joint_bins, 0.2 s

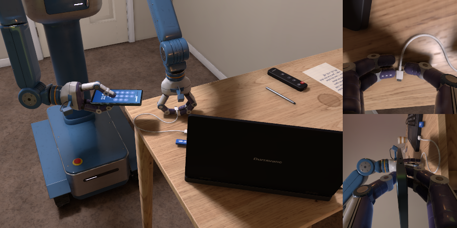R joints 111 -5 97 121 -84 11, 607 12 99, 44 90 -1, 0 -1 -100, 3, tips 0 -8 145, 12 11 146, -12 12 146. L joints 116 -3 69 -4 -45 78, 652 218 0, 2 7 -100, -30 -95 -7, 12, tips 0 15 128, 12 -15 130, -12 -14 130. Torso joints 651. Camera 1412 -195 705, -69 35 -63, 44 90 3

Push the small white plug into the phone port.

128 128 128 128 128 128 0 128 127 129 128 128 128 128 128 128 128 128 128 128 128 128 13 128 127 128 128 130 128 128 130 128 128
